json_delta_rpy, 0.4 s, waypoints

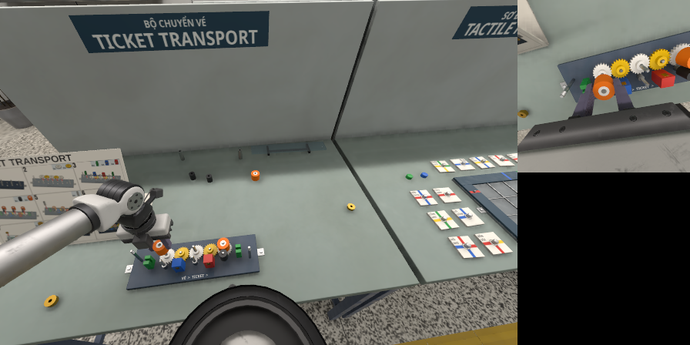R 531 236 914, 0 0 -100, 0 -100 0, 34. Base. Camera 250 -10 1470, 69 -9 -72, -12 -99 0

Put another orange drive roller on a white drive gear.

{"arm": {"position": {"x": 1.2, "y": 3.7, "z": -7.1}, "grip": 0.00}}
